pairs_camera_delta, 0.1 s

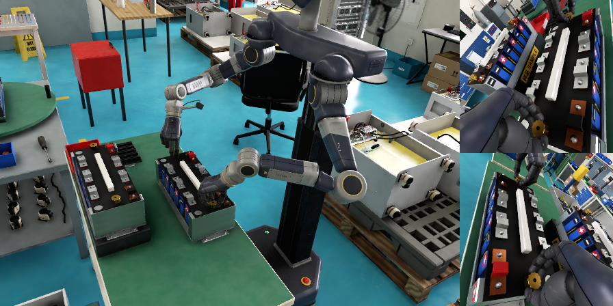R -217 -5 1482, -4 84 54, -6 54 -84, 20, tips 15 30 125, 24 66 125, 7 65 125, -10 43 56, -22 42 51. L -57 168 1238, -5 84 55, 94 23 -26, 19, tips 15 -29 124, 23 -64 125, 6 -63 124, -10 -41 60, -21 -40 54. Base. Camera 962, 6 -83 -55

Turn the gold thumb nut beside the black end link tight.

R: position x=-1 y=+0 z=+1 rotation rx=-0.7 ry=+17.0 rz=+10.5 grip=-15 thumb thumb_x=+0 thumb_y=+12 thumb_z=-3 index index_x=-1 index_y=-5 index_z=-1 middle middle_x=-1 middle_y=-8 middle_z=-3 ring ring_x=+0 ring_y=+0 ring_z=+0 little little_x=+1 little_y=-1 little_z=+1 | L: position x=+0 y=+0 z=+1 rotation rx=-1.3 ry=+21.4 rz=+14.7 grip=-15 thumb thumb_x=+2 thumb_y=-22 thumb_z=-8 index index_x=-1 index_y=+13 index_z=-4 middle middle_x=+0 middle_y=+9 middle_z=-4 ring ring_x=+0 ring_y=-1 ring_z=-2 little little_x=+0 little_y=+0 little_z=-2 | base forward=+0 left=+0 turn_left=+0.0
